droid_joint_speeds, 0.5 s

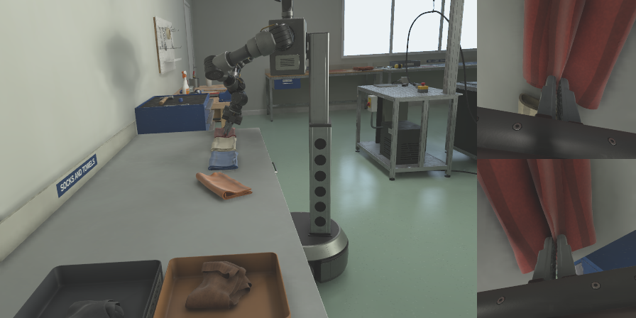R joints 74 22 -124 110 -45 -51 67, 449 -150 850, 41 8 -91, 89 18 42, 5. L joints 72 -7 -124 100 -77 -44 127, 409 43 852, 41 8 -91, -89 -18 -42, 4. Torso joints 869. Base. Camera -92 2215 1321, 19 -94 -27, -98 -18 -5

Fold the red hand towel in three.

[0.07, -0.02, 0.06, -0.07, -0.14, 0.29, 0.04, 0.78, 0.05, 0.11, 0.09, -0.01, 0.14, 0.17, -0.25, 0.77, 0.000, 0.000, 0.000, 0.000]
